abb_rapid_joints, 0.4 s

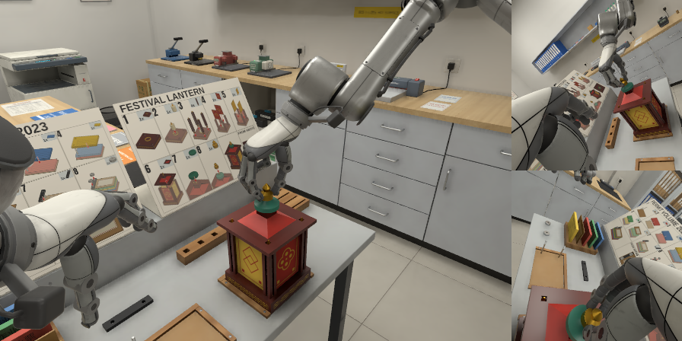R joints 122 46 -122 119 72 -16 54, 585 24 242, 0 -1 -100, 53 85 -1, 17, tips 16 34 134, 26 68 135, 7 67 135, -11 46 60. L joints 44 106 -38 119 146 -41 -48, 521 354 303, 17 -29 -94, -48 81 -34, 104, tips 9 10 133, 25 -112 135, 6 -113 135, -11 -113 131. Torso joints 702. Base. Camera 187 463 584, 63 -64 -45, -72 -69 -2
T_ROB_R: MoveAbsJ [121.7,45.6,-122.2,119.0,72.0,-16.1,54.4], vmax, fine, tool0;
T_ROB_R: g_MoveTo 17.4;
T_ROB_R: Set_thumb [15.9,34.1,133.8];
T_ROB_R: Set_index [26.2,68.3,135.2];
T_ROB_R: Set_middle [6.9,67.1,134.5];
T_ROB_R: Set_ring [-11.2,46.3,60.2];
T_ROB_L: MoveAbsJ [44.3,106.2,-37.8,119.4,145.7,-40.7,-47.9], vmax, fine, tool0;
T_ROB_L: g_MoveTo 103.7;
T_ROB_L: Set_thumb [8.8,10.0,133.1];
T_ROB_L: Set_index [24.9,-112.4,134.9];
T_ROB_L: Set_middle [6.5,-112.7,135.3];
T_ROB_L: Set_ring [-11.4,-113.2,131.3];
Set_torso [702.0];
Set_base [0.0,0.0,0.0];

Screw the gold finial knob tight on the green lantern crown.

T_ROB_R: MoveAbsJ [115.7,46.6,-113.6,122.9,56.3,-37.8,86.2], vmax, fine, tool0;
T_ROB_R: g_MoveTo 2.0;
T_ROB_R: Set_thumb [15.9,54.2,126.8];
T_ROB_R: Set_index [24.3,57.8,131.7];
T_ROB_R: Set_middle [6.9,60.6,132.0];
T_ROB_R: Set_ring [-11.2,46.2,60.0];
T_ROB_L: MoveAbsJ [44.2,106.2,-37.9,119.3,146.0,-40.7,-48.3], vmax, fine, tool0;
T_ROB_L: Set_thumb [8.8,9.9,133.1];
T_ROB_L: Set_middle [6.5,-112.6,135.3];
T_ROB_L: Set_ring [-11.4,-113.1,131.3];
Set_base [-0.1,0.0,0.0];
